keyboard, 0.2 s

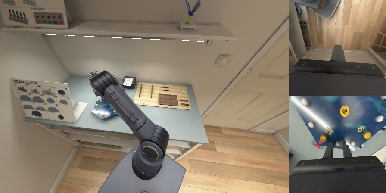R -342 635 544, 1 100 1, -77 1 -63, 26. L -385 434 -267, 0 100 1, -13 0 -99, 0. Base. Head -54 49. Camera 686, 0 75 66, 100 0 0

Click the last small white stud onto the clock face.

R> a1 r1 w1
